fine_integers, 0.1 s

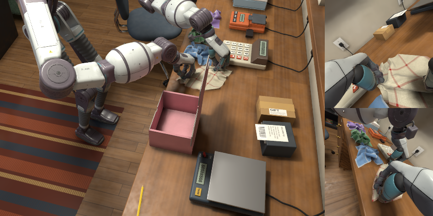R 646 -14 768, 1 1 -100, 57 82 2, 0, tips 21 58 148, 34 64 152, 6 64 151. L 773 120 767, 1 0 -100, -100 8 -1, 0, tips 21 -67 146, 34 -57 151, 6 -66 153. Base. Camera 1005 -1024 1743, -28 60 -75, 91 42 0
64586,-1371,76831,9466,29934,246,0,2101,5846,14844,3444,6402,15232,633,6385,15073,77279,11995,76742,-21229,22985,-128,0,2089,-6691,14627,3379,-5696,15061,557,-6610,15251,0,0,0

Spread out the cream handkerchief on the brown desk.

64480,-1418,76357,9477,29959,164,38,2557,8010,13768,2929,4815,14482,665,5897,14882,77289,12018,76457,-21243,23000,-88,0,2587,-8219,13704,2869,-4550,14415,652,-5744,14843,-2,-5,1
